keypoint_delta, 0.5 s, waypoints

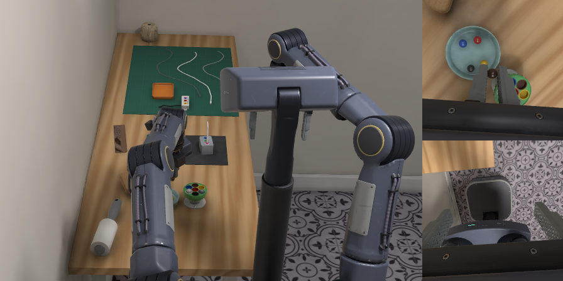R 192 847 1402, 0 100 0, 100 0 3, 110. L -67 1176 1691, -1 97 25, 75 -16 64, 13. Camera 2130, 2 53 85, 100 -4 0

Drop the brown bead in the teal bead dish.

R500500500500500500500500500 L476509497491501497511501492
